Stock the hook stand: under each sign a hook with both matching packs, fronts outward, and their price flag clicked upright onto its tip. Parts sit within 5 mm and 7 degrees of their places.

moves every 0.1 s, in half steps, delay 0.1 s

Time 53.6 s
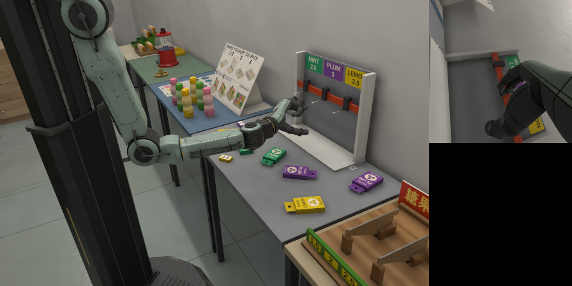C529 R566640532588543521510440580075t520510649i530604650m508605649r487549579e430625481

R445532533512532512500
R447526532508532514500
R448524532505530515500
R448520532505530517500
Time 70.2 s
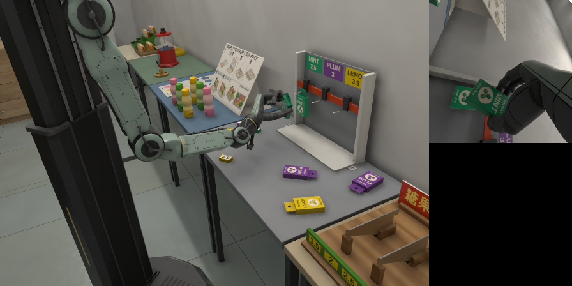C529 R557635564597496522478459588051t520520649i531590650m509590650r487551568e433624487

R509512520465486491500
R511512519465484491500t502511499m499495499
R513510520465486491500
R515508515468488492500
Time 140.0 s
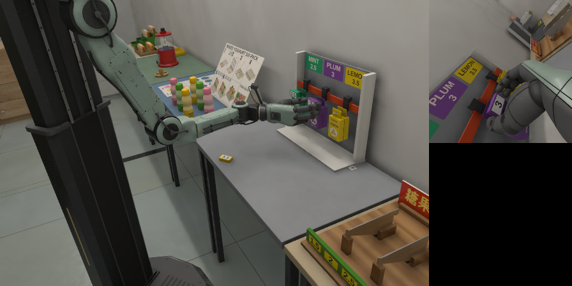C529 R577630546592498539539502408057t520518649i531594650m508594650r487548579e446619501

Rr500500501
hold
hold
R482500493t500496500i500503500m500503500
R462500484498500501500t500495500i500505500m500505500
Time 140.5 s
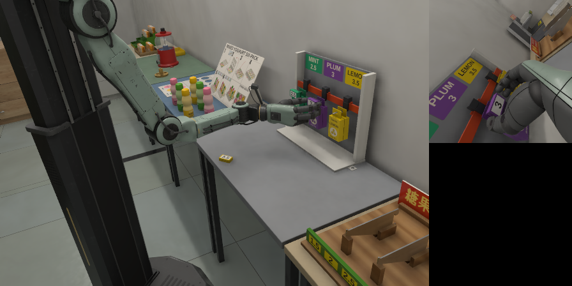C529 R577630546592498539539502408057t520518649i531594650m508595650r487548580e444619500

R445504480495500504500
R435508481491498510500
R425518485482494519500
R418526488473492527500
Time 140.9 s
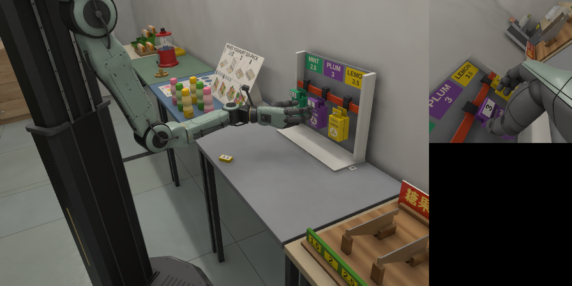C529 R564632542592507540540500408066t520514649i531599650m509599650r487548580e432624491

R415530492468490532500
R419532494467488534500
R421532495468488536500
R421532495465488540500
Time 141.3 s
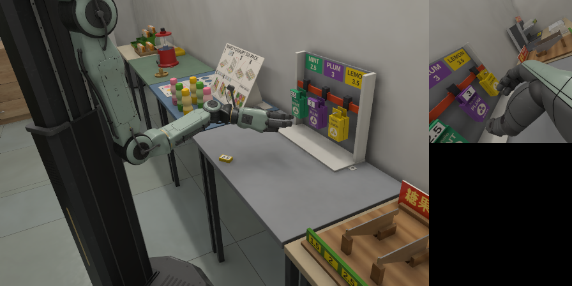C529 R545640540582539541548490413066t520514649i531599650m509599650r487548580e419625481

R421534494464486542500
R419534494463482545500
R420536496463482545500
R421534495463482545500
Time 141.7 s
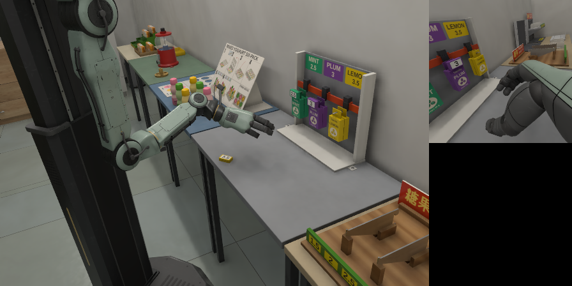C529 R526648539560573534562485423067t520513649i531599650m509599650r487548580e414625476

R423534495464480547500
R425536494464480547500
R428534495466482546500
R435528496468484542500
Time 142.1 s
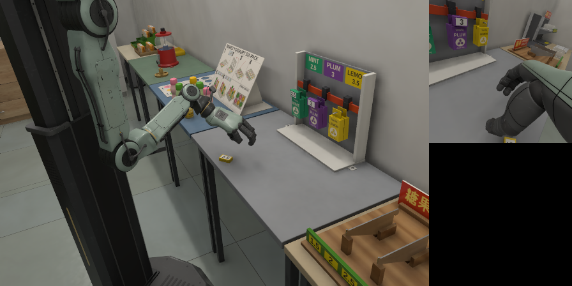C529 R507657536527595517577490437067t520513649i531599650m509599650r487548580e415625476

R446524496474486535500
R459520496480488529500
R475512498487492519500
R489506500
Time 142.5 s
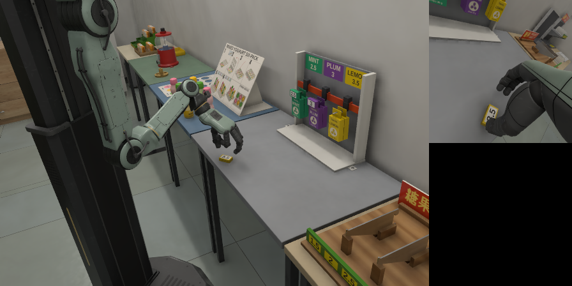C529 R495662535502600502584499446067t520513649i531599650m509599650r487548580e417625479

hold
hold
R502514499
R501530497t500503500i500498500m500498500
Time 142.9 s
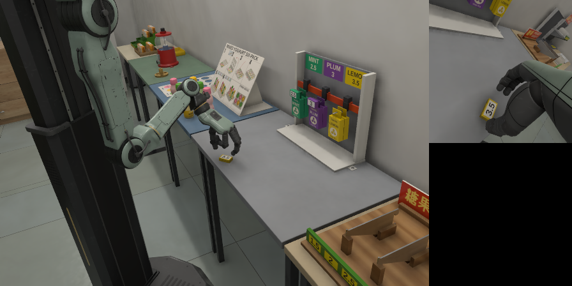C529 R494663535501600500584500446067t520513649i531599650m509599650r487548580e417625479

R501538497499500503500t500506500i500495500m500495500
R500536500
R501528502t500505500i500495500m500495500
R500518500t500504500i500495500m500495500
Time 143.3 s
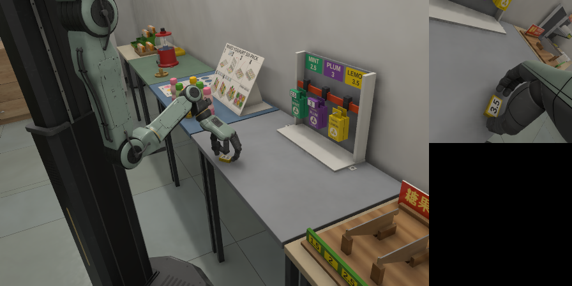C529 R494671535499600500584501446057t520519649i531594650m508595650r487548580e417625479

R500508500i500495500m500495500
Rt499504500i500495500m500495500
Rt499504500i500495500m500495500
R500502500t500504500i500495500m500495500
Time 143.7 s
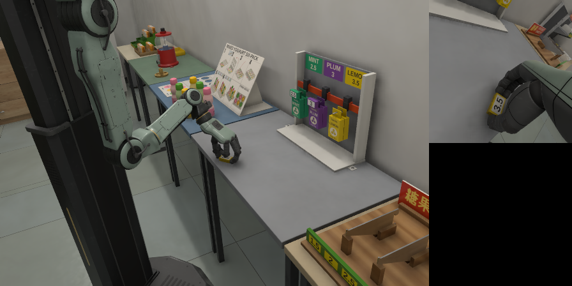C529 R494672535499600500584500446047t520523649i531589650m508589650r487548580e417625478

Rt500499500i500495500m499500500
R499502498500500500500t501511498i500495499m500495498r500500499
R499498498t502523495i499491498m499490497r500500496
R498482501t503533491i498486496m500486495
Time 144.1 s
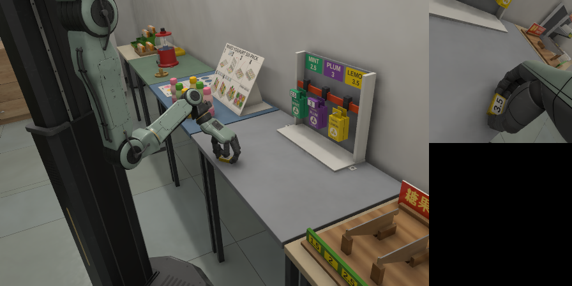C529 R494672535500600500584500446044t519523649i531586650m508587650r487548579e416625478

R503462501501500497500r500500496
R524452496508506488500i499484496m500485495r500500497
R548452490518510477500r500500497
R572458485526514465500r500500497
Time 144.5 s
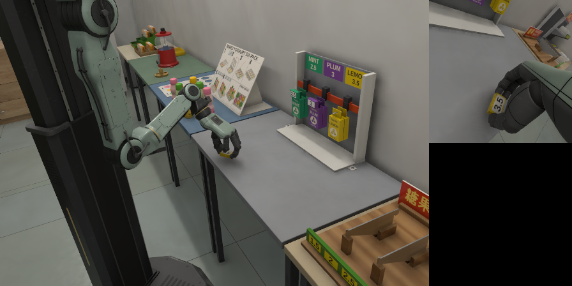C529 R497666535504600502583498445042t520525648i530586650m509586649r487549574e417625478

R587462483529518457500r500501497
R592464481532520453500
R594466480533518451500r500501497
R597468481535518450500
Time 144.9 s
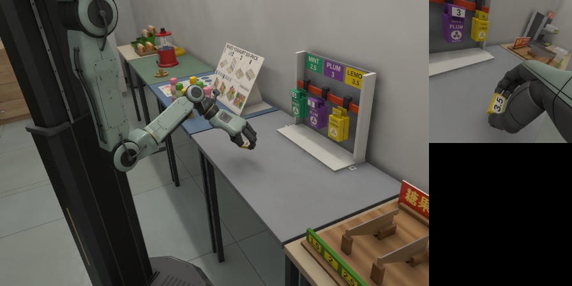C529 R519655531539589523572486432042t520525648i531586650m509586649r487549571e413625475

R599470480535518452500
R600468480535518452500r500502498
R600468480536516453500
R598470479535514456500
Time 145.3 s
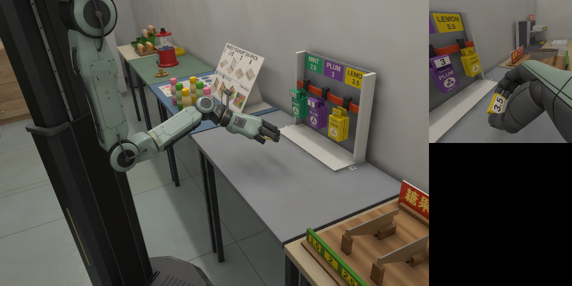C529 R542647527570561536556483419042t520525648i531586650m509586649r487551568e416625478

R593470478534514459500
R590470480531512462500
R585470480529508467500
R582472479528506470500
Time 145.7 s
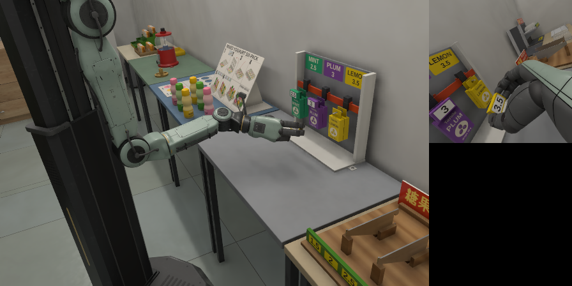C529 R563639523587528540545489411042t520525648i531586650m509586649r487552567e426625484

R581472480529506472500
R573474481526506475500
R557478486520504480500
R540484491512502488500
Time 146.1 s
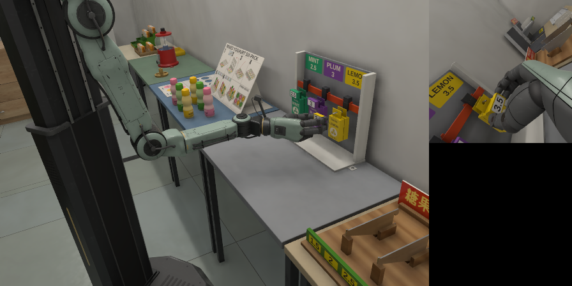C529 R580632518592502540540498408042t520525648i531586650m509586649r487552567e439623489

R517492495507502495500
hold
hold
R500500500
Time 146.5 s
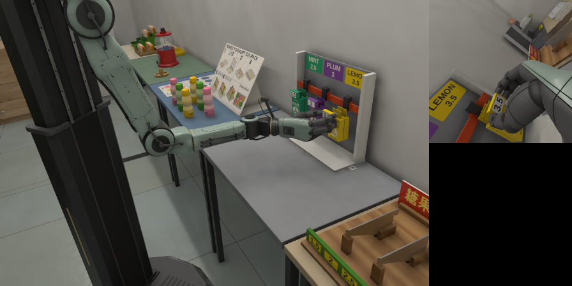C529 R584630517592497539539501408042t520525648i531586650m509586649r487552567e442622490

R503500501
R509500505
R513500510503500501500
R513500510
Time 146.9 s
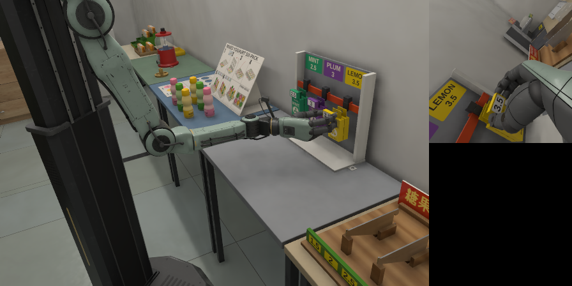C529 R585630518592497539539501408042t520525648i531586650m509586649r487552567e443621490

R511500506
R511500504
R510498502
hold
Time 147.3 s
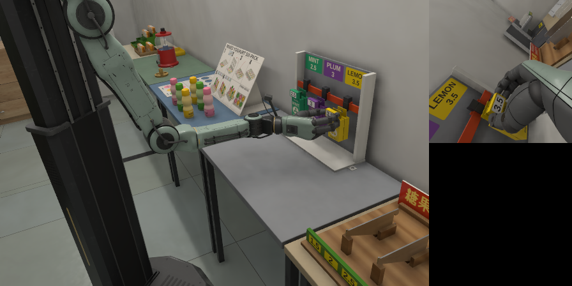C529 R587630519592497539539502408042t520525648i531586650m509586649r487552567e446620492

hold
hold
R505500502
R511500506
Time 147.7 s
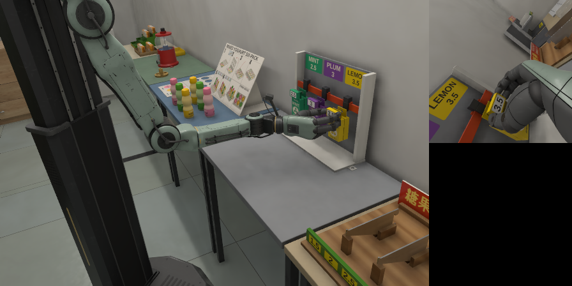C529 R588630519592497539539502408042t520525648i531586650m509586649r487552567e447620492

R514500507
R511500506
R511498506
hold
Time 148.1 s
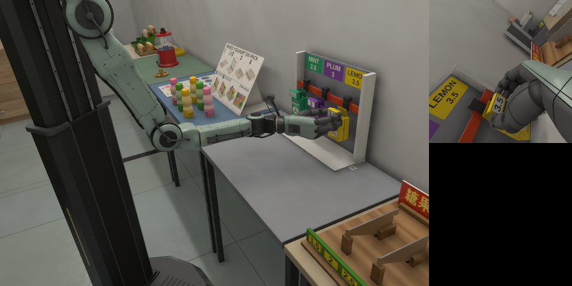C529 R589630520592497539539502408042t519525648i531586650m509586649r487552567e448620492

R503498503
R497498499
R495500498
R492500497
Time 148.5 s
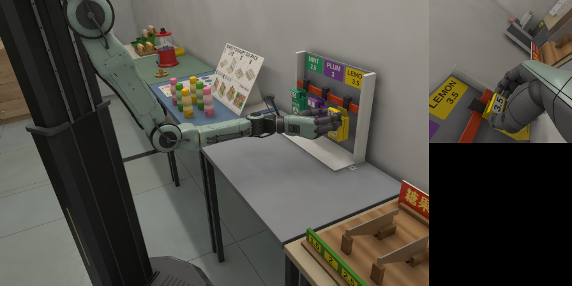C529 R589630520592497539539502408042t520525648i531586650m509586649r487552567e447620492

R492500497
hold
hold
hold
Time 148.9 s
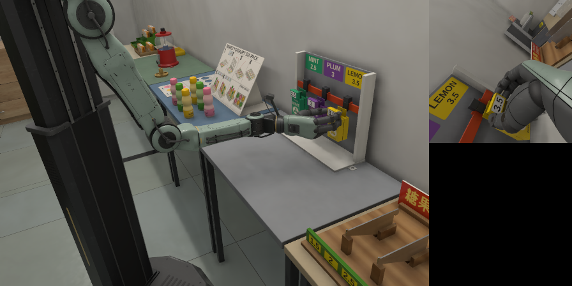C529 R589630520592497539539502408042t520525648i531586650m509586649r487552567e447620492

hold
R497502499t501516497i499492498m499493498
R500502500t499500500i500499500m500499500
R500502500t500499500i500501500m500501500
R500500500
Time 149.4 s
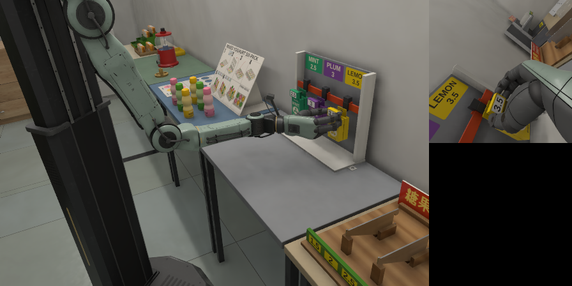C529 R589630520592497539539502408044t519523649i531587650m509587650r487552567e447620492

Rt500500499i500501500m500501500
Ri500501500m500501500
Rt500496500i500505500m500505500r500500501
Rt500494501i500507500m500507500r500498506
Rt500495501i499505500m499505500r500497508
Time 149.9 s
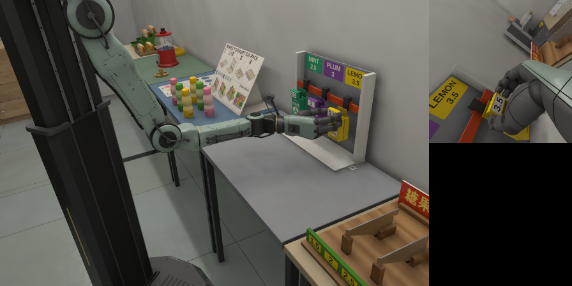C529 R589630520592497539539502408054t520519648i531592650m509593650r487551569e447620492

Rt500498500m499501500r500497508
R497500499m499500500r500499506
R481500491t500497500i500504500m500504500r500500504
R462498484t500493500i500508500m500508500r500500503
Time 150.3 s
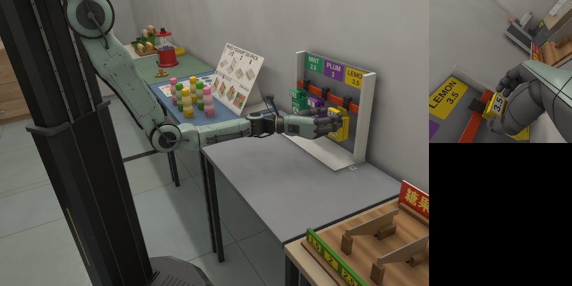C529 R587630519592497539539502408059t519517649i531595650m508595650r487548578e445621491

R446494476t500490500i500510500m500510500
R438486473t500489500i500511500m500511500
R430478470t500489500i500511500m500511500
R429470468t500489500i500511500m500511500
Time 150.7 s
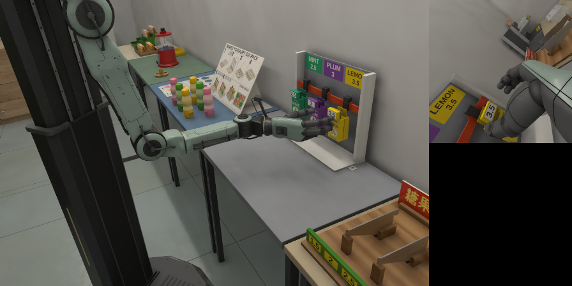C529 R573627513592497539539502408086t519504649i531609650m508609650r487548580e431624485

R440472472i500507500
R456478480
R478488490
hold
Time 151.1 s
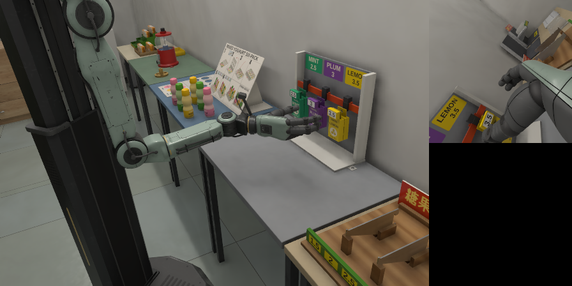C529 R563622509592497539539502408100t519497649i531616650m508616650r487548580e420625480

hold
hold
hold
hold
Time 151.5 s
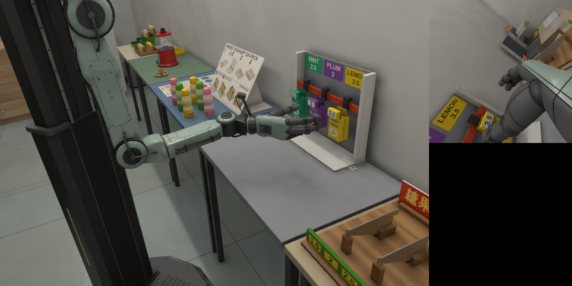C529 R563622509592497539539502408100t519497649i531616650m508616650r487548580e420625480

hold
hold
hold
R500500500
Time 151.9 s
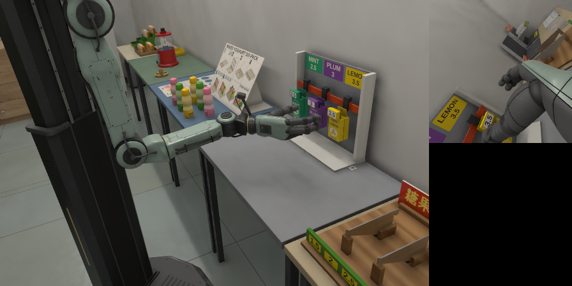C529 R563622509592497539539502408100t519497649i531616650m508616650r487548580e420625480

hold
hold
hold
hold
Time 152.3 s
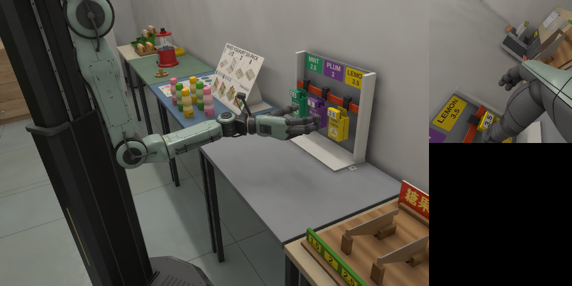C529 R563622509592497539539502408100t519497649i531616650m508616650r487548580e421625480

done
